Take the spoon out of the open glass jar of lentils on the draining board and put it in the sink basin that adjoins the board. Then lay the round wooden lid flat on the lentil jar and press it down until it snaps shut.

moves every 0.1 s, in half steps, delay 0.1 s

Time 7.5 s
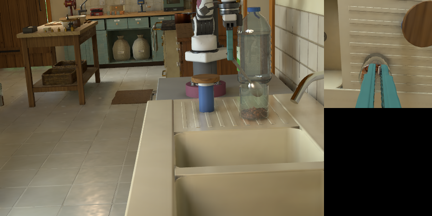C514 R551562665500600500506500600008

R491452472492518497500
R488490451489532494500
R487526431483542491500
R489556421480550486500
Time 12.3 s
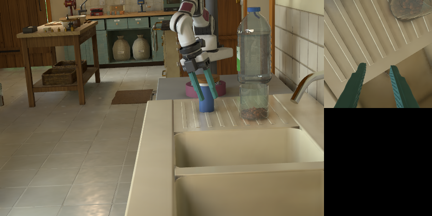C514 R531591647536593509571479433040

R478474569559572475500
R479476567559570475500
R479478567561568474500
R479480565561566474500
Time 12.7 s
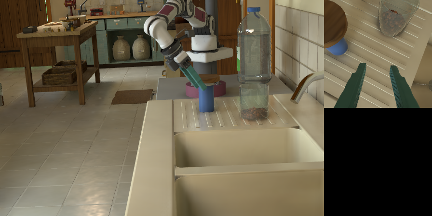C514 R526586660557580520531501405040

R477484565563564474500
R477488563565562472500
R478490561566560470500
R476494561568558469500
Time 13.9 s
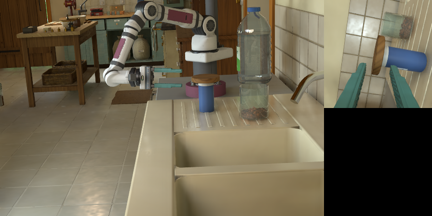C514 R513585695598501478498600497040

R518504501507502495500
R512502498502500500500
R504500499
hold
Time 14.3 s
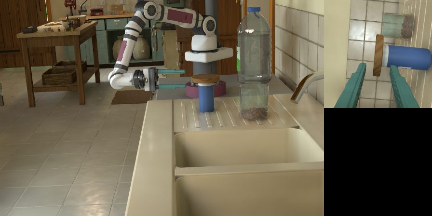C514 R516586696597500477500600500040

hold
R509500497500500500497
R517500495500500500493
R526500492
R532500493500500500497
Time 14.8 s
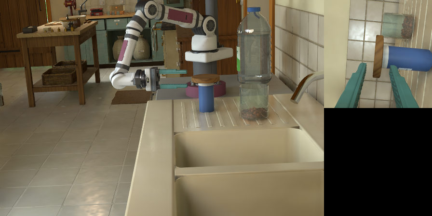C514 R518586695597500477500600500033

R530500493
R521500495
R512500498
hold
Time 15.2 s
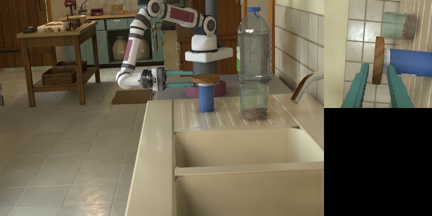C514 R524586693597500477500600500030

hold
R498500500500500500470
hold
R500500500
hold
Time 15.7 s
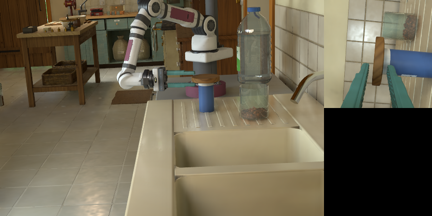C514 R524586693597500477500600500018

hold
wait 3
R500490500
R502478498
R510466491500498500500
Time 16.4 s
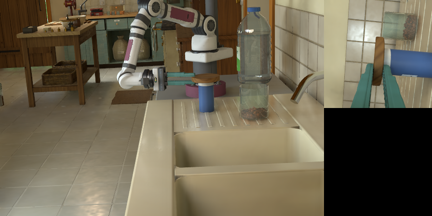C514 R524585693597500477500600500015

R521462481
R544472465500496498500
R564484448500494498500
R575494438498492500500
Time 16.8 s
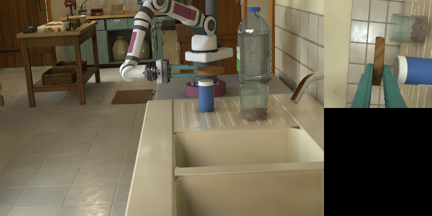C514 R531578688598500480500600500015

R582502433498492500500
R585504431500494498500
R580506434500496500500
R566514444500496500500
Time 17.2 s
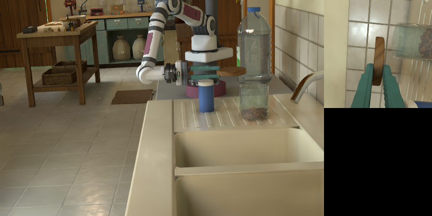C514 R549578673599500487500600500015

R549522460
R528522476500500500500
R510520489
R503514496
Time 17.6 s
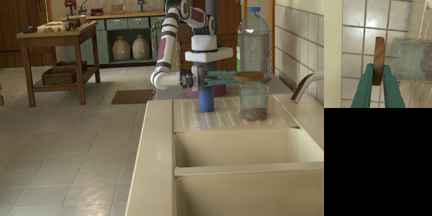C514 R558582666599500489500600500015

hold
hold
hold
R500504500
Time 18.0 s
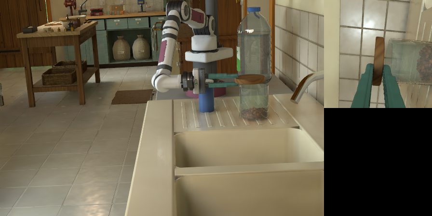C514 R558583666599500489500600500015

R500508500
R500512500
R500514500
R500512500
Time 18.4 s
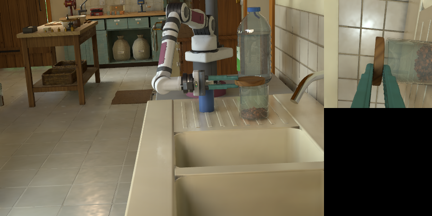C514 R558585666599500489500600500015

R500510500
hold
hold
hold
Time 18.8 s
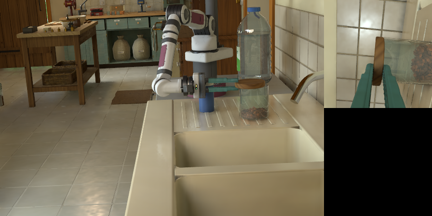C514 R558587666599500489500600500015

R500500500500500500513
hold
hold
hold
R496500499
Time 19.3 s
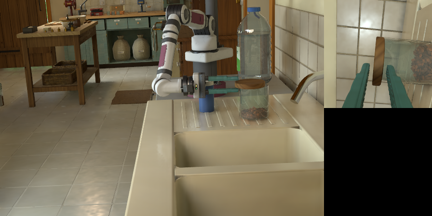C514 R558587666599500489500600500028

R488500500
R481500503
R481500503
R486500502
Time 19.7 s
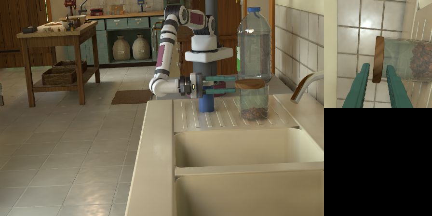C514 R555587666599500489500600500028

hold
hold
hold
R500496500500500500472
R500494500
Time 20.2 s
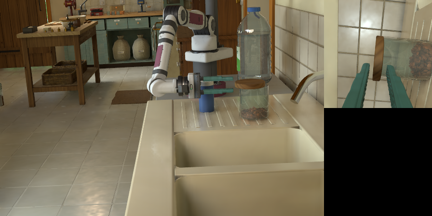C514 R554587666599500489500600500028

R500494500
R500494498
R502496498
R506498499
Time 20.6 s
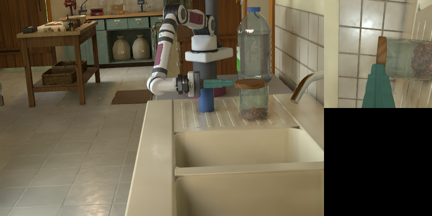C514 R554586666599500489500600500000

R510500500
R514500500
R514500498
R512500498
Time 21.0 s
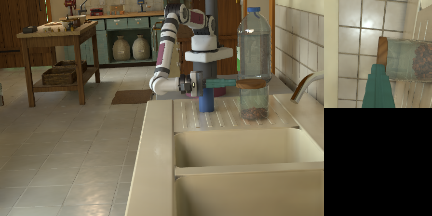C514 R557586666599500489500600500000

R510500500
R508500499
hold
R502500500
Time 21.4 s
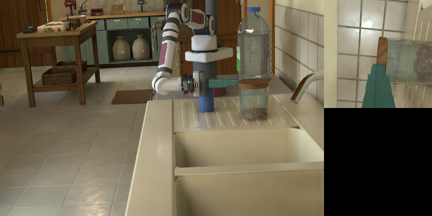C514 R559586665599500489500600500000

hold
hold
R498496500500500502500
R496490499501500506500
R496482499503500519500
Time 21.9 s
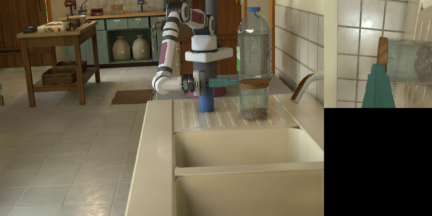C514 R558585665599502489498600500000

R502476500505500533500
R518478499505500543500
R535484498506498550500
R547492496505498554500
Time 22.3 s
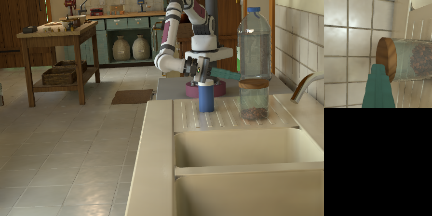C514 R561581665596527489473596503000

R549496496505500554500
R545502495506500550500
R535506496505500543500
R521508497503500531500
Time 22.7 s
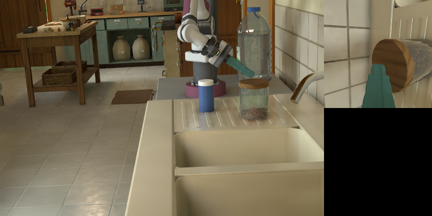C514 R571580664578562492439579507000

R508508499501500518500
R502506498
hold
hold
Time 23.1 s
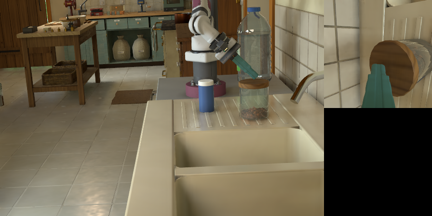C514 R573582664571570492430571507000

hold
R500504502
R500508502
R500508500
R500506500
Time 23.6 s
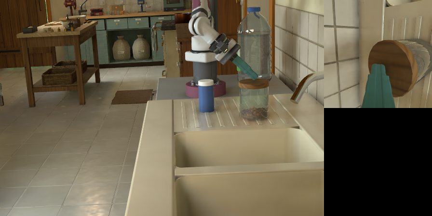C514 R573583664571570492430571507000

R500506500
R500506500
R500510500
R500512500
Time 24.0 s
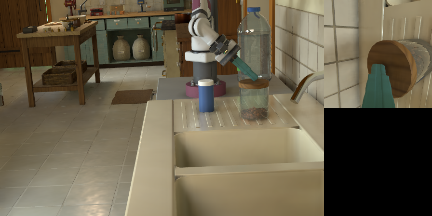C514 R573583664571570492431572507000

R500514500
R500516500
R500520500
R500500500500500502500
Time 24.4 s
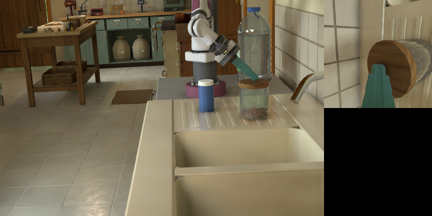C514 R573583664572569492431572507000

hold
hold
hold
hold
hold
